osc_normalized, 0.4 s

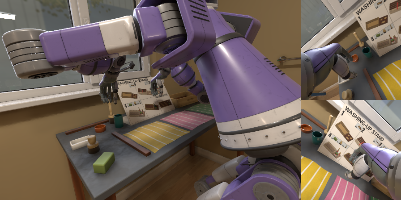R 441 -111 172, 0 0 -100, 100 1 0, 40, tips 15 19 124, 21 74 125, 4 74 125, -12 75 122. L 448 188 192, 0 1 -100, -100 -1 0, 42, tips 15 -19 124, 21 -76 126, 4 -76 125, -12 -76 122. Base. Camera -205 500 329, 74 -64 -21, -66 -75 -8

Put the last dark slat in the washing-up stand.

[0.000, 0.000, 0.000, 0.000, 0.000, 0.000, 0.16, 0.000, 0.000, 0.000, 0.000, 0.000, 0.000, 0.000, 0.000, 0.000, 0.000, 0.000, 0.000, 0.000, 0.000, 0.000, 0.000, 0.000, 0.000, 0.12, 0.000, 0.000, 0.000, 0.000, 0.000, 0.000, 0.000, 0.000, 0.000, 0.000, 0.000, 0.000, 0.005, 0.208, 0.002]
